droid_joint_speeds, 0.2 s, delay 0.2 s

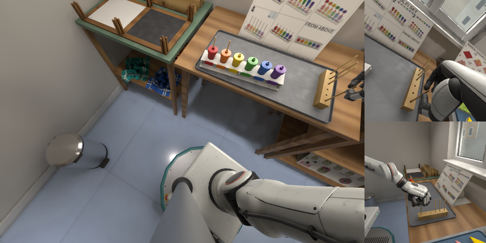R joints 19 -3 111 15 39 -47, 618 -116 118, 10 0 -99, 99 2 10, 1, tips 24 50 155, 26 84 157, 9 61 105, -14 57 94, -30 56 84. Torso joints 270. Base. Camera -16 191 550, 28 23 -93, 63 -78 0

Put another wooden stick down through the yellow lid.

[-0.01, 0.00, 0.00, -0.01, 0.00, 0.01, 1.00, 0.001, 0.012, 0.000, -0.003, -0.018, 0.001, 0.000, 0.000, 0.000, 0.000, 0.000, 0.000, 0.000, 0.000, 0.000, 0.000, 0.000, 0.000, 0.00]
